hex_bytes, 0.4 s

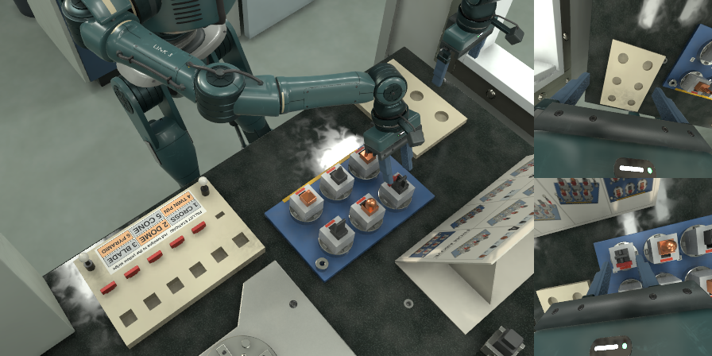R 245 973 626, 22 93 -30, -79 -1 -61, 44. L 385 901 845, 0 100 0, -76 0 -65, 110. Base. Camera 1085, -2 85 53, 100 2 0

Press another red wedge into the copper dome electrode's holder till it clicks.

76FA6C64D7FF7F17FE99D800800800800800800000800800800
